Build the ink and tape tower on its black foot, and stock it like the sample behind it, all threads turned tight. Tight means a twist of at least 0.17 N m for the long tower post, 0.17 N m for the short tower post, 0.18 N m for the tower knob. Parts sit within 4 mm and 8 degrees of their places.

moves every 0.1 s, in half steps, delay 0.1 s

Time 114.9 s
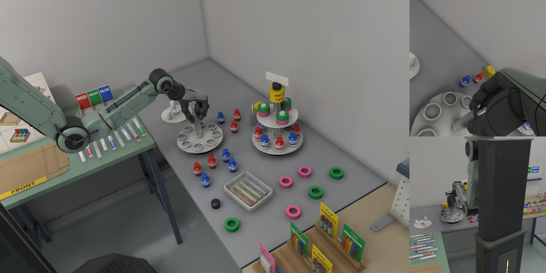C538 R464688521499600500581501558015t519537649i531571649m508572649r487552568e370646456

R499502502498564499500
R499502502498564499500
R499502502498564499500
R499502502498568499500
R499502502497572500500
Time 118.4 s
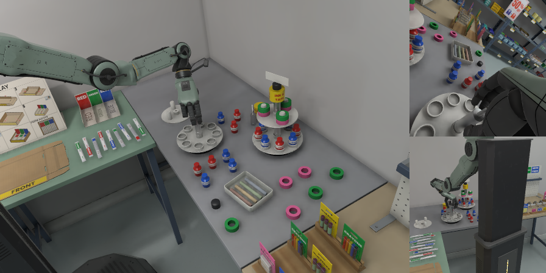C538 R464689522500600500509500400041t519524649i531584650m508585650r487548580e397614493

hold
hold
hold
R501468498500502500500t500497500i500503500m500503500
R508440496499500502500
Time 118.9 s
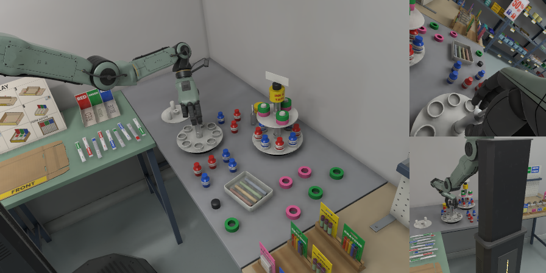C538 R465689521500600500509500400038t519528649i530584650m508585650r487548580e397614493

R534448490499488502500t500497500
R558472480500476500500i500501500
R570488474500468500500
R570498471500464500500
R567504469501464498500
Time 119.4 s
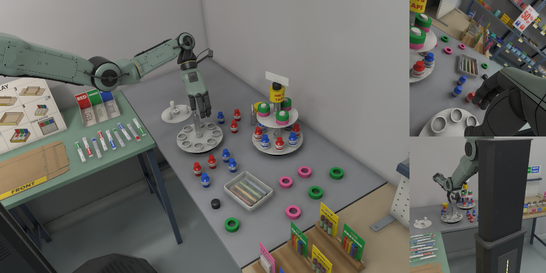C538 R475678518499600500524500403044t519525649i531587650m508588650r487548580e400614490

R563508467501464498500
R561510463501462498500
R558514460501462498500
R554518455500464497500
R549520449500464497500
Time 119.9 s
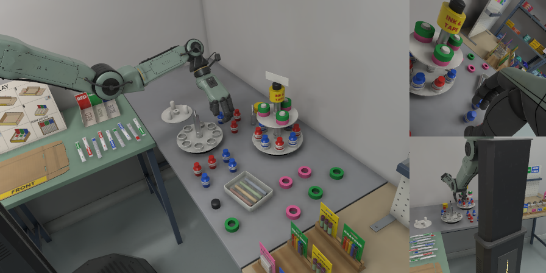C538 R493680508499600500556501417044t519525649i531587650m508588650r487548580e402618482

R540522445501462498500
R529524439501462498500
R515526434501464498500
R502528435501464498500
R489528436501462498500
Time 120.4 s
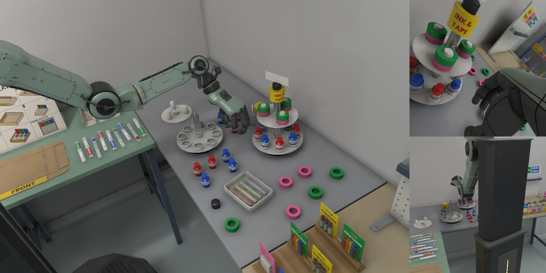C538 R502687491499600500583501444044t519525649i531587650m508588650r487548580e397630465

R477528436501462498500
R466526441501464498500
R460524446500464500500
R455522450500464500500
R449522454500464500500
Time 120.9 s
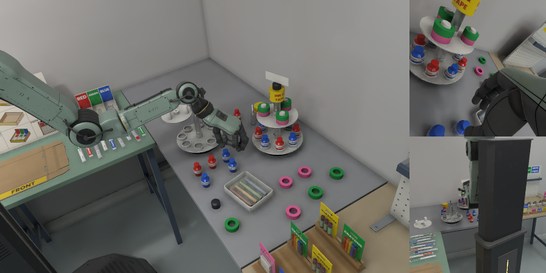C538 R495693476500600500596500473044t519525649i531587650m508588650r487548580e384641453

R445520456500464500500
R443520459500464500500
R442518461500464500500
R442518464500464500500
R443518466500466500500
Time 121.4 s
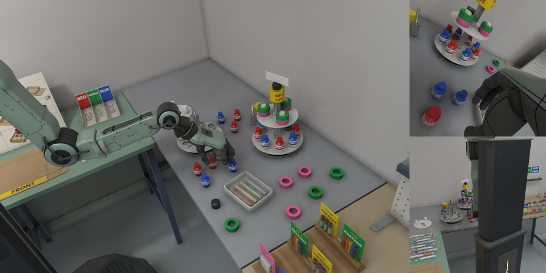C538 R480699464500600500600500508044t519525649i531587650m508588650r487548580e366648442

R447518472500468500500
R467512484500480503500
R489504495500494503500
hold
hold
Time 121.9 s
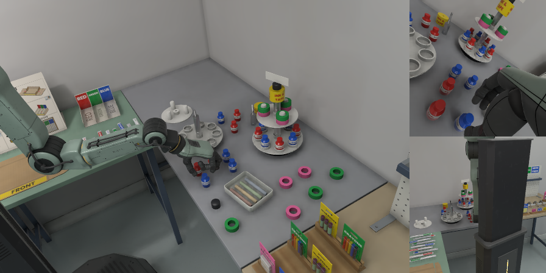C538 R470702459500600500596500529044t519525649i531587650m508588650r487548580e357651439

hold
R500520500
R503540500
R503544500
R503538500
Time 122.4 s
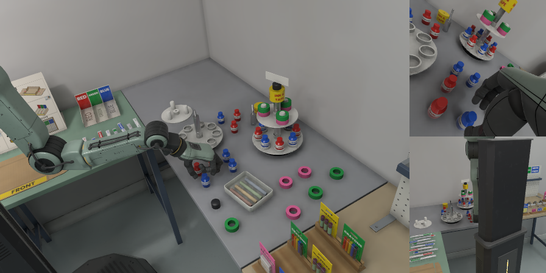C538 R470707459500600500596500529044t519525649i531587650m508588650r487548580e357651439

R500532500
R498524499
R498514499
hold
hold
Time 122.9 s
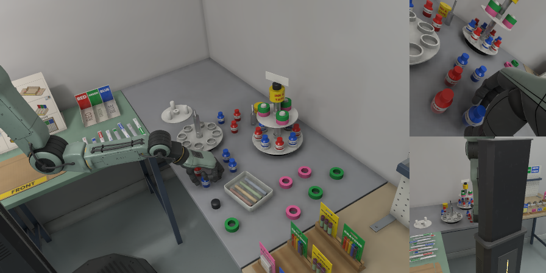C538 R470714458500600500596500529044t519525649i531587650m508588650r487548580e357651439

hold
Rt500504500i500496500m500497500
Rt500505500i500495500m500495500
Rt500505500i500495500
Rt500504500i500494500m500495500
Rt500504500i500494500m500495500
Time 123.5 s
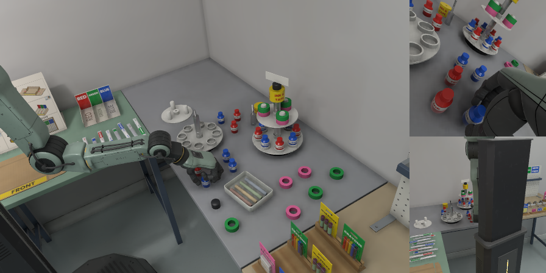C538 R470714458500600500596500529035t519529649i530583650m508583650r487548580e357651439

Rt500504500i500494500m500495500
Rt500504500i500494500m500495500
Rt500499500i500500499m500495500
Rm500495500
Rt501503499i500497499m500500499
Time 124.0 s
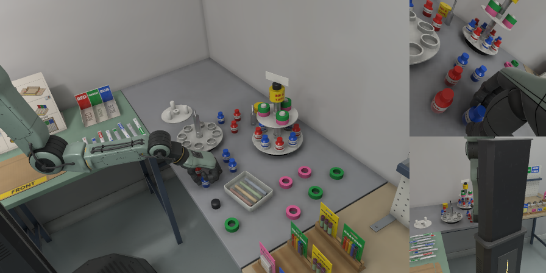C538 R470714458500600500596500529026t519531649i531577651m508576650r487548580e357651439

Rt501512497i499493499m500498498r500500498
Rt501518496i499490499m500495498r500500496
R499484502i499491498m500494498
R499454502r500500496
R495430514500508500500i498490497r500500497
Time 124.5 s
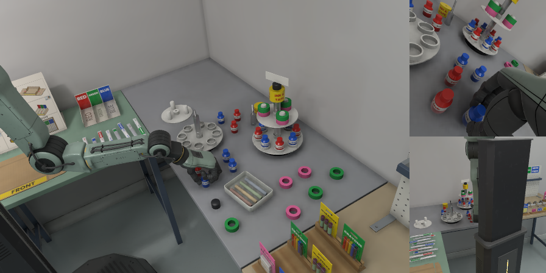C538 R470713459500600500596500529023t519534648i531576651m508575650r487548577e357651439

R487422535500520500500t502516496r500500497
R478432558500530500500t503518495i498489496m500493497r500501497
R471448575499534502500t503520495i498488496m500492497r500501497
R468466586499534502500t503521494r500501497
R466478592500534500500i498488496m499492497r500501497
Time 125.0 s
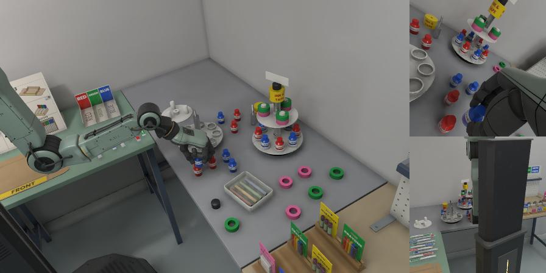C538 R466695470500600500600500509023t519533648i531576650m508575649r487549571e354651441

R466488592500534500500
R465498590500534500500r500501498
R464506592502534501500
R465514593502534501500
R470526579500532503500
